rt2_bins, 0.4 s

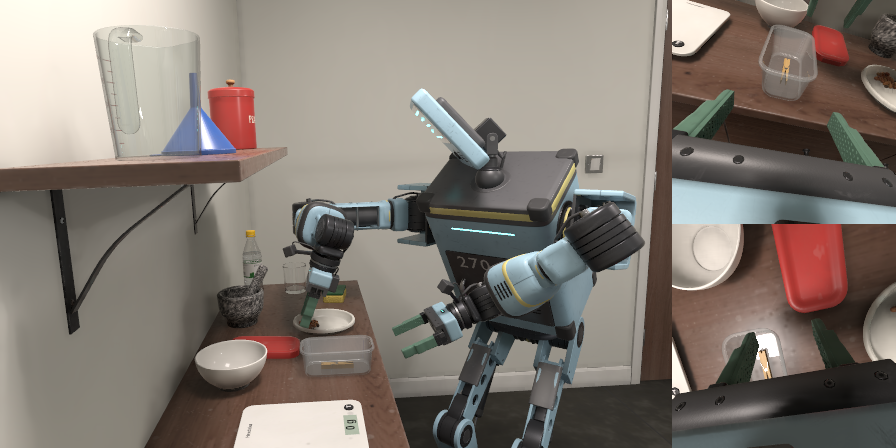R 577 -234 106, 26 -24 -94, -71 -71 -1, 63. L 466 -41 60, 66 -65 -38, -70 -71 0, 110. Camera 1327 566 506, -72 -67 -17, -67 74 -4

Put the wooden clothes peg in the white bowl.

0 108 194 130 130 131 128 154 128 128 128 128 128 128 0
